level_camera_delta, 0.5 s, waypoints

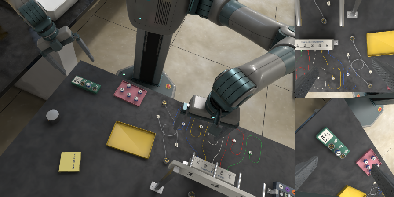R -226 715 586, 42 90 -6, 87 -39 30, 128. L 234 610 258, 0 100 0, -97 0 24, 128. Base. Camera 874, 10 85 52, 99 -12 0

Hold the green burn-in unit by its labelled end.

R496535502534577484500 L500500500500500500500 B500500500
